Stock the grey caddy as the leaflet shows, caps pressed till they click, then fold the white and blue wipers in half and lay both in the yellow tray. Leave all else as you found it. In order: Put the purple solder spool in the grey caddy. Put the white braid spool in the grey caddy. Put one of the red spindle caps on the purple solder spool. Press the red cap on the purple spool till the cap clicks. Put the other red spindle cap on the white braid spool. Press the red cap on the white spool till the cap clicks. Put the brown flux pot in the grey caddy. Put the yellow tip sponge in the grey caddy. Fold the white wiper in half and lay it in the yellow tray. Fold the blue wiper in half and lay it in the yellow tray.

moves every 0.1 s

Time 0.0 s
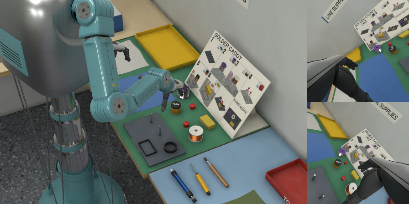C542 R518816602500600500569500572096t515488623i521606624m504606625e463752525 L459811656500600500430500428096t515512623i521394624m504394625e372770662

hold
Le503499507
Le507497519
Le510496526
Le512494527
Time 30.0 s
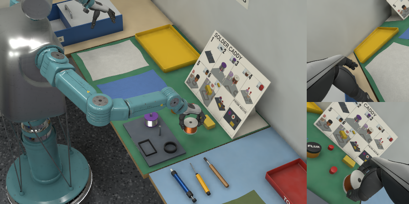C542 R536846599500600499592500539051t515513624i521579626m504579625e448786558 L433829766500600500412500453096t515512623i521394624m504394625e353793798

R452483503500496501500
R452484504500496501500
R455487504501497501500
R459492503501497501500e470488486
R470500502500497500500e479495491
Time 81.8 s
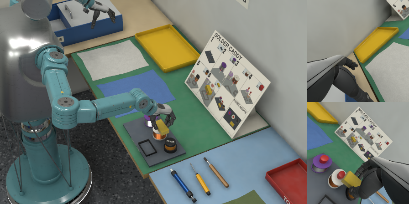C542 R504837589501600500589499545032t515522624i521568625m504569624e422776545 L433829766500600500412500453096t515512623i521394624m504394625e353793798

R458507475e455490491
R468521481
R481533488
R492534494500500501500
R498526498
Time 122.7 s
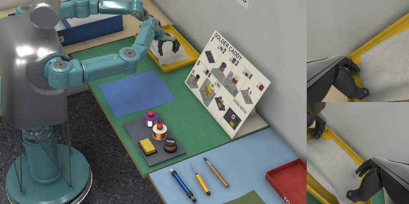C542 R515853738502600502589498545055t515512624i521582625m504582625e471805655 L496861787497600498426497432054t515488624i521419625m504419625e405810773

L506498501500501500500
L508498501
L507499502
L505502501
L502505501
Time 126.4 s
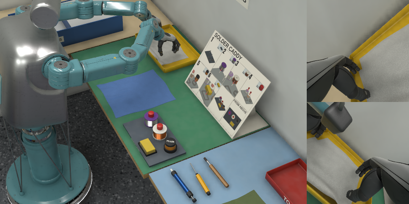C542 R515853738502600502589498545055t515512624i521582625m504582625e471805655 L496859787487599507429496430063t515492625i521414626m504414625e411808766

Lt500497500i500503500m500501500
Lt501484498i500510499m500505499
Lt500499500i500501500m500502500
Lt500493499i500506500m500505500
Lt499506500i500497500m500500501
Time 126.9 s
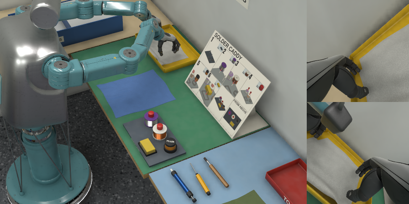C542 R515853738502600502589498545055t515512624i521582625m504582625e471805655 L496859787487599507429496430051t515485624i521420625m504419625e411808766

Lm500499500
Li500496500
Lt500502500
hold
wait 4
L500503500
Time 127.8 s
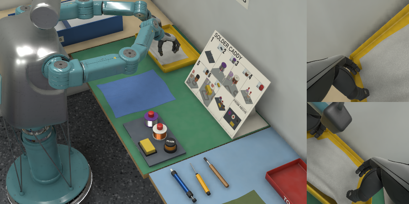C542 R515853738502600502589498545055t515512624i521582625m504582625e471805655 L496859787487599507429496430056t515489624i521418625m504418625e411808766

L500506500
L500508500
L500507500
L500505500
hold
hold
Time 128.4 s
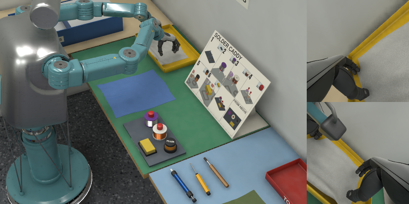C542 R515853738502600502589498545055t515512624i521582625m504582625e471805655 L496862787488599508429497430056t515489624i521418625m504418625e411809766

L501503501
L504503501i501499500
L506503502
L508503502
L508503502i501497501
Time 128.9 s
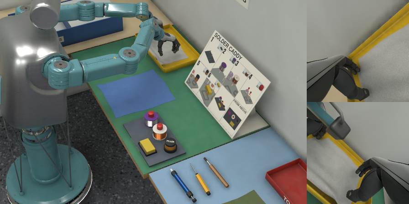C542 R515853738502600502589498545055t515512624i521582625m504582625e471805655 L498862788488599508429497430056t515489624i521419625m504418625e414808761

L506503502
L503503501
Li501497500
hold
Li501497500
Li500497500
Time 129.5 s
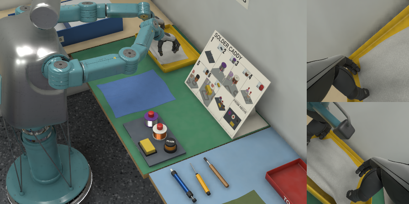C542 R515853738502600502589498545055t515512624i521582625m504582625e471805655 L500861788488599508429497430056t515489624i521418625m504418625e416807757

L499504500501499500500
L499505500502500498500t500502500i500495500m500497500
L498504500501502499500i500494500
L496504500500503500500t500503500
L496504499499503501500t500505500i501493500m500497500
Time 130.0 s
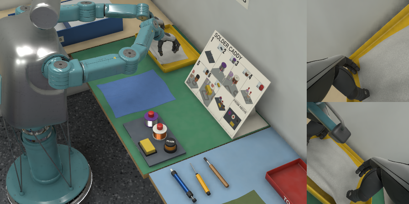C542 R515853738502600502589498545055t515512624i521582625m504582625e471805655 L500862788491599510428500431061t515490624i521414625m504415625e414809762

L496503499499503501500t500505500
Lt500505500
L498503500500501501500t500502500
Lt501500500i500499500
Lt500499500i500501500
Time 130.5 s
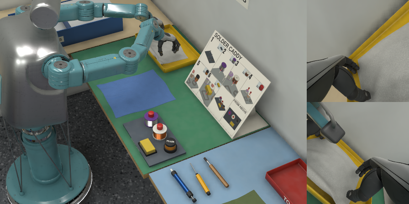C542 R515853738502600502589498545055t515512624i521582625m504582625e471805655 L499862788491599511426500433068t515494624i522409625m504413625e412809764

Lt500499500
L499503500499501501500t500502500i500499500m500497500
L498503500499502500500
L496503499500503500500t500506500i500496500m500495500
L496503499500503501500t500506500
L496503499500503501500t500508500i500495500m500496500
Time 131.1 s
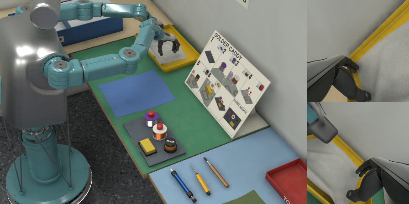C542 R515853738502600502589498545055t515512624i521582625m504582625e471805655 L498862787491599511423500436076t515498624i521406625m504408625e410810767

L496503499499503501500t500508500i500495500m500497500
L496503499499503501500t501509499i500494499m500495500
L496503499500503500500t501507499i500495499
Le496498506
hold
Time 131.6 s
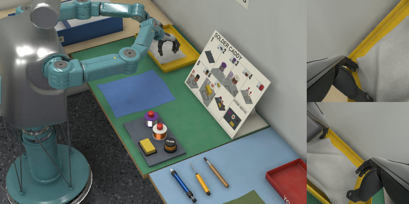C542 R515853738502600502589498545055t515512624i521582625m504582625e471805655 L497862787492599511420500440091t516507624i521400625m504403625e408810770

L499502500i500499500
Lt500501500
Lt499500500i500500501
L499501500i500501501
L499495500t500499500
L499487499t500494501i500504501m500502500
